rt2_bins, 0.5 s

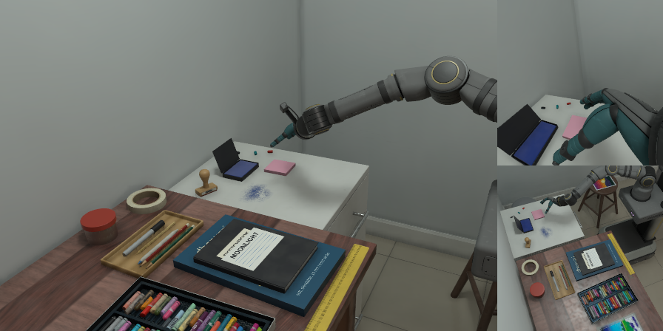R 738 -118 815, 77 6 -64, 1 -100 -8, 81, tips 13 -10 103, 18 90 104, 4 89 105. Camera 146 1026 1390, 47 -76 -45, -86 -50 -6

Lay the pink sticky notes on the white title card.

0 143 92 122 106 127 149 0 128 128 128 128 128 128 128 128 128
